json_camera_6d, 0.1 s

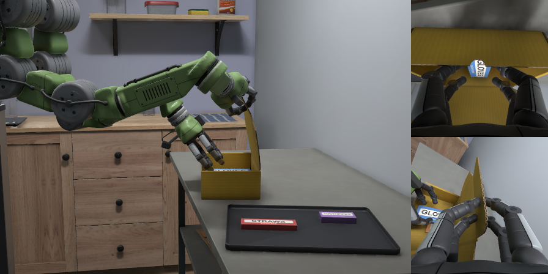R 99 -97 1370, 38 18 91, 73 -65 -18, 0, tips 19 -3 144, 18 10 146, -18 3 145, -18 -10 146. L 25 70 1465, 62 77 15, -1 -18 98, 51, tips 18 33 146, 18 -34 147, -18 -34 147, -18 34 147. Base. Camera 402, 0 -98 -18
{"right": {"position": [0.099, -0.097, 1.370], "rotation": [-0.561, -0.735, 0.381, 0.734, -0.654, -0.181], "gripper": 0.000, "thumb": [0.019, -0.003, 0.144], "index": [0.018, 0.010, 0.146], "middle": [-0.018, 0.003, 0.145], "ring": [-0.018, -0.010, 0.146]}, "left": {"position": [0.025, 0.070, 1.465], "rotation": [-0.788, 0.607, 0.101, -0.010, -0.177, 0.984], "gripper": 0.051, "thumb": [0.018, 0.033, 0.146], "index": [0.018, -0.034, 0.147], "middle": [-0.018, -0.034, 0.147], "ring": [-0.018, 0.034, 0.147]}, "base": [0.000, 0.000, 0.000]}

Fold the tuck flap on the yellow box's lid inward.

{"right": {"position": [0.092, -0.090, 1.371], "rotation": [-0.675, -0.622, 0.397, 0.607, -0.774, -0.180], "gripper": 0.000, "thumb": [0.019, 0.013, 0.135], "index": [0.018, -0.021, 0.127], "middle": [-0.018, -0.025, 0.127], "ring": [-0.018, 0.021, 0.127]}, "left": {"position": [0.026, 0.070, 1.465], "rotation": [-0.788, 0.607, 0.101, -0.010, -0.177, 0.984], "gripper": 0.052, "thumb": [0.018, 0.034, 0.146], "index": [0.018, -0.034, 0.147], "middle": [-0.018, -0.034, 0.147], "ring": [-0.018, 0.034, 0.147]}, "base": [0.000, 0.000, 0.000]}
